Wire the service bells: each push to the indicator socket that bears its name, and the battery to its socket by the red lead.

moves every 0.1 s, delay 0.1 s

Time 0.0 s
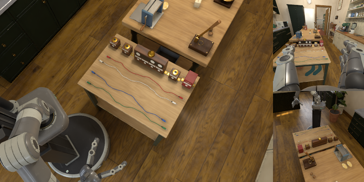C568 R471764274562507578578502437152t500408676i530590678m500590678r470590678e408675269

hold
R500502500
R500508500e500508500
R500515500e499516501
R500521500e500521500
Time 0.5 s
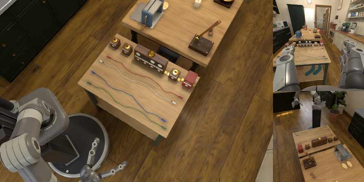C568 R471768274562507578578502437152t500408676i530590678m500590678r470590678e408679269

R500526500e502524497
R500525500e502523497
R500521500e500520499
R499518500e499518501
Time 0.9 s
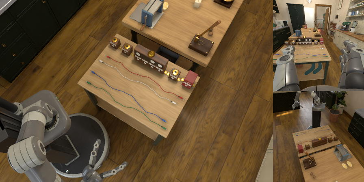C568 R471777274562507578578502437152t500408676i530590678m500590678r470590678e408687268

R499519500e500519501
R500519500e500519501
R500519501e500519501
R500518501e499519501
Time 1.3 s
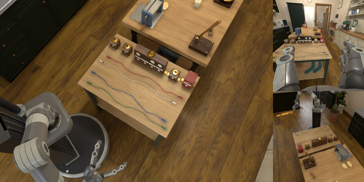C568 R471786274562507578578502437152t500408676i530590678m500590678r470590678e408696268

R500513500e497516504
R500506500
R500501500
hold
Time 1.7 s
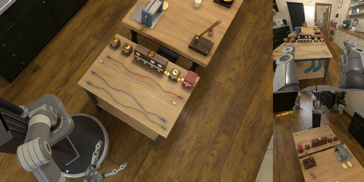C568 R471790274562507578578502437152t500408676i530590678m500590678r470590678e408702269

hold
hold
hold
Ri500505498r500505498
Ri500516492r500516492
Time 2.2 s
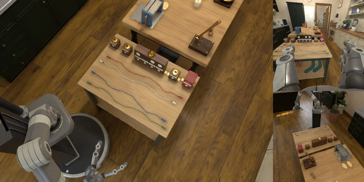C568 R471790274562507578578502437152t500408676i530590678m500590678r470590678e408702269

Ri500522488r500522488
Ri500523486r500523486
Ri500516489r500516489
Ri500513490r500513490
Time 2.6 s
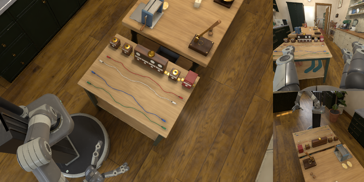C568 R471790274562507578578502437152t500407676i530614666m500590678r470614666e408702269

Ri500509493r500509493
hold
R500500501t500504500m500497500
R502502504500502501500t500512500m500489500
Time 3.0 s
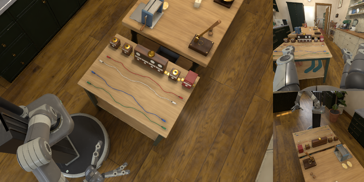C568 R471790274562507578578502437152t500408676i530625657m500589678r470625657e408702269

R506504507499504501500m500488500
R512507514498506502500t500510499m500489499
R516510521498507503500t500508499m500490499
R519512525498508503500t500507500m500489500
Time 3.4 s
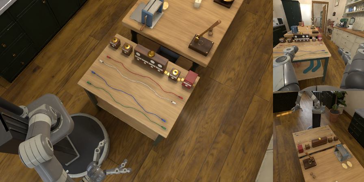C568 R475793279567510573573503432132t500420676i530625657m500576678r470625657e409701272

R520512525498509504500t500507500m500488500
R520512525497509504500t500507500m500488500
R520512525497509504500t500507500m500488500
R521513525497509504500t500508500m500488500
